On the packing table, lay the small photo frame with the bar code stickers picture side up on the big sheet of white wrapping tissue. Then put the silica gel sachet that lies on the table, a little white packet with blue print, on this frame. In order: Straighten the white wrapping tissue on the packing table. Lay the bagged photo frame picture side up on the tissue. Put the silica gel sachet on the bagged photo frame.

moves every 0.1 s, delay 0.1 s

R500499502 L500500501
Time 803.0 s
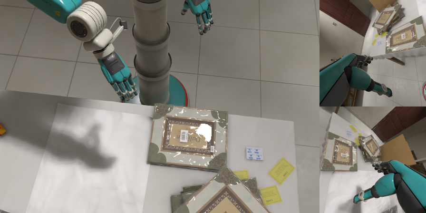C567 R477650326500600500562500421063t510492581i514569582m503570583r492570580l481569568e425595368 L519654371500600500439500579063t510508581i514431582m503430583r492430580l481431568e528616436

Lm500501500
L500499502i499500500m500513499r500507501l500501501
Li497500500m500529490r500528496l501516505
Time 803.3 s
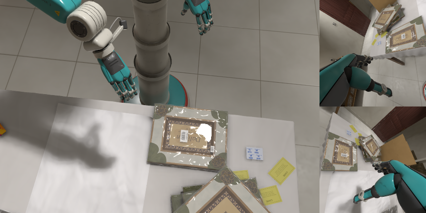C567 R477650326500600500562500421063t510492581i514569582m503570583r492570580l481569568e425595368 L519654371500600500439500579063t510508581i514431582m503431583r492430580l481431568e528616436

Li496500500m501536475r501542478l504536497
Lm501528471r502534465l505541479
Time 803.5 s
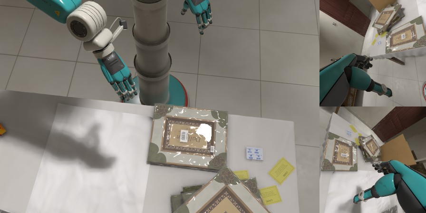C567 R477650326500600500562500421063t510492581i514569582m503570583r492570580l481569568e425595368 L519654371500600500439500579057t510508581i512431582m503451578r492448580l482440571e528616436

Lm501513479r501516471l503527470
Lr500503485l501508475
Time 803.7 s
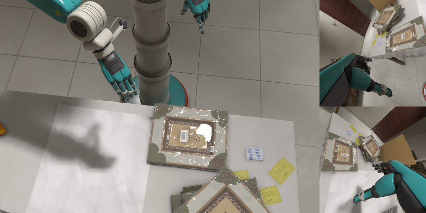C567 R477650326500600500562500421063t510492581i514569582m503570583r492570580l481569568e425595368 L519654371500600500439500579048t510508581i510431582m504470557r493473554l486472558e528616436

Lm500501496r500500497l500500490
Lm500500497r500500498
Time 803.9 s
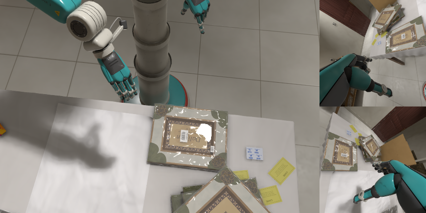C567 R477650326500600500562500421063t510492581i514569582m503570583r492570580l481569568e425595368 L519654371500600500439500579047t510508581i510431582m504471552r493474547l486475542e528616436

Rm500499500 Ll501500499
Ri499500500m500487499r500493501l500499501
Ri497500500m500471490r500472496l501484505 Lr500500499
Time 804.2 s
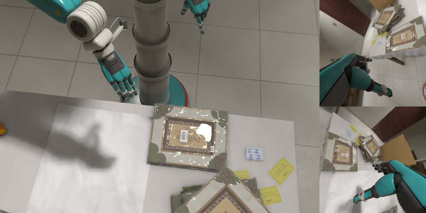C567 R477650326500600500562500421063t510492581i514569582m503569583r492570580l481569568e425595368 L519654371500600500439500579047t510508581i510431582m504471550r493474546l486475541e528616436

Ri496500500m501463475r501460481l504464497 Lr500500499l500500499
Rm501473471r502466465l505459479 Lr500500499
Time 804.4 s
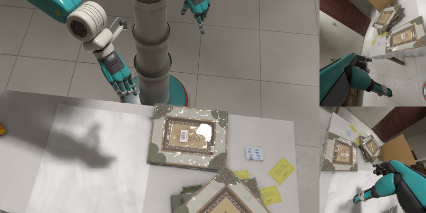C567 R477650326500600500562500421057t510492581i512569582m502549578r492552580l482560571e425595368 L519654371500600500439500579047t510508581i510431582m504471550r493474545l486475541e528616436

Rr502483468l503473470 Lr500500499l500500499
Rr501496481l501492475
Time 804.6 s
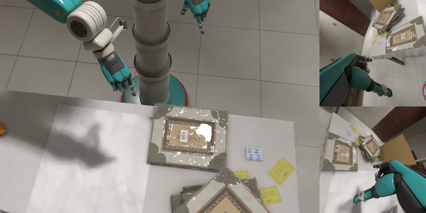C567 R477650326500600500562500421048t510492581i510569582m504530557r493527555l486528558e425595368 L519654371500600500439500579047t510508581i510431582m504471550r493474545l486475540e528616436

Rm501499495r500500494l500500490 Lr500500499
Rl500501496
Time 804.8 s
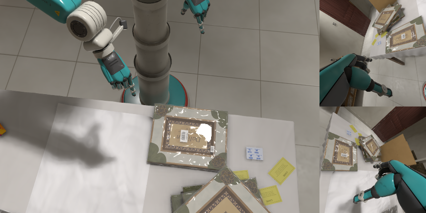C567 R477650326500600500562500421047t510492581i510569582m503529552r494526545l486525542e425595368 L519654371500600500439500579047t510508581i510431582m504471550r493474544l486475540e528616436

R500496500l500500498 L503496498499501502500
R501491499500501500500m500500499l500501498 L508490492498503504500
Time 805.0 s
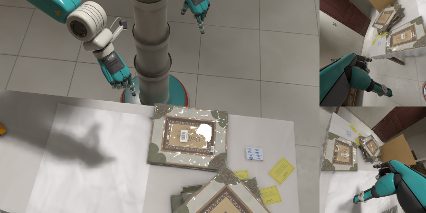C567 R477650326500600500562500421047t510492581i510569582m504529550r493526544l486525541e425595368 L519653371500600500439500579047t510508581i510431582m504471550r493474544l486475540e528616436

R501485498500502500500 L514484485496504506500
R502480497499503500500 L518479480495506509500
